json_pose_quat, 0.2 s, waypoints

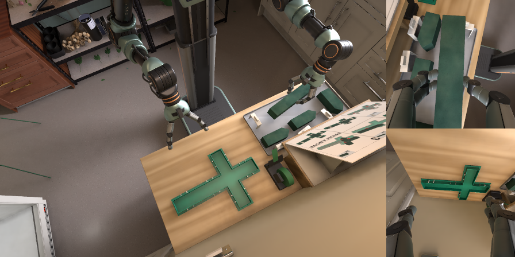R 409 -273 246, 60 1 -80, -12 99 -8, 126, tips 0 -75 146, 12 74 147, -12 74 147. L 410 245 132, 8 -37 -93, -98 -20 0, 41, tips 0 29 145, 12 -29 146, -12 -29 146. Base. Camera 660 -310 943, -36 9 -93, 42 90 -7
{"right": {"position": [0.409, -0.273, 0.246], "rotation": [0.315, -0.069, 0.946, -0.020], "gripper": 0.126, "thumb": [0.000, -0.075, 0.146], "index": [0.012, 0.074, 0.147], "middle": [-0.012, 0.074, 0.147]}, "left": {"position": [0.410, 0.245, 0.132], "rotation": [0.120, 0.761, -0.620, 0.149], "gripper": 0.041, "thumb": [0.000, 0.029, 0.145], "index": [0.012, -0.029, 0.146], "middle": [-0.012, -0.029, 0.146]}, "base": [0.000, 0.000, 0.000]}

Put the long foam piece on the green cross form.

{"right": {"position": [0.408, -0.272, 0.246]}, "left": {"position": [0.410, 0.245, 0.134], "gripper": 0.026, "thumb": [0.000, 0.004, 0.135], "index": [0.012, -0.009, 0.140], "middle": [-0.012, -0.009, 0.140]}, "base": [0.000, -0.002, -0.006]}
